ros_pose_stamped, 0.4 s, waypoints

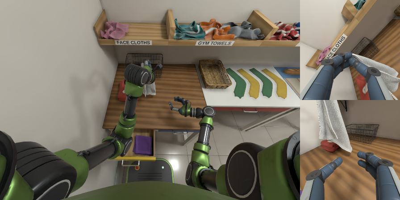R 536 -168 945, 76 58 -29, 60 -80 -1, 36, tips 0 -27 145, 12 26 147, -12 26 147. L 628 8 1196, 96 -2 -27, -23 -56 -80, 0, tips 0 3 145, 12 -3 147, -12 -5 147. Base. Head 0 57. Camera 102 -1 1639, 54 0 -84, 0 -100 0
right_pose: {position: {x: 0.5358, y: -0.1682, z: 0.9448}, orientation: {x: -0.762, y: -0.252, z: -0.565, w: 0.191}}
right_gripper: {position: 0.0358}
right_thumb: {thumb_x: 0.0000, thumb_y: -0.0269, thumb_z: 0.1454}
right_index: {index_x: 0.0115, index_y: 0.0257, index_z: 0.1466}
right_middle: {middle_x: -0.0115, middle_y: 0.0262, middle_z: 0.1468}
left_pose: {position: {x: 0.6278, y: 0.0081, z: 1.1957}, orientation: {x: -0.701, y: 0.379, z: -0.537, w: 0.277}}
left_gripper: {position: 0.0000}
left_thumb: {thumb_x: 0.0000, thumb_y: 0.0026, thumb_z: 0.1449}
left_index: {index_x: 0.0115, index_y: -0.0032, index_z: 0.1472}
left_middle: {middle_x: -0.0115, middle_y: -0.0046, middle_z: 0.1467}
base: {forward: 0.0000, left: 0.0000, turn_left: 0.000}
head: {pan: 0.000, tilt: 0.999}

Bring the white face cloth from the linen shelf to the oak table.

right_pose: {position: {x: 0.5835, y: -0.1386, z: 0.9546}, orientation: {x: -0.720, y: -0.305, z: -0.573, w: 0.247}}
right_gripper: {position: 0.0254}
right_thumb: {thumb_x: 0.0000, thumb_y: -0.0256, thumb_z: 0.1459}
right_index: {index_x: 0.0115, index_y: 0.0238, index_z: 0.1465}
right_middle: {middle_x: -0.0115, middle_y: 0.0243, middle_z: 0.1467}
left_pose: {position: {x: 0.6282, y: 0.0080, z: 1.1956}, orientation: {x: -0.701, y: 0.379, z: -0.537, w: 0.278}}
left_thumb: {thumb_x: 0.0000, thumb_y: -0.0266, thumb_z: 0.1246}
left_index: {index_x: 0.0115, index_y: 0.0225, index_z: 0.1318}
left_middle: {middle_x: -0.0115, middle_y: 0.0196, middle_z: 0.1328}
base: {forward: 0.0001, left: 0.0000, turn_left: 0.000}
head: {pan: 0.000, tilt: 0.998}
